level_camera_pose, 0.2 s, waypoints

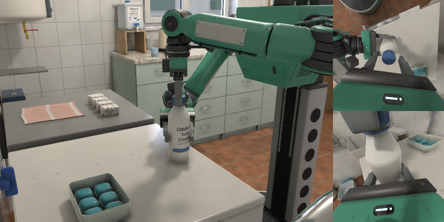R 34 359 843, 3 31 -95, -100 0 -3, 63. L 32 240 856, 1 100 0, -3 0 -100, 62. Camera 437, 0 31 95, 100 1 0
R508590461503531405400500497063 L508560464501600500497500400062

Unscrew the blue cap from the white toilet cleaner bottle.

R508590461503531405400500497054 L508560464501600500497500400022
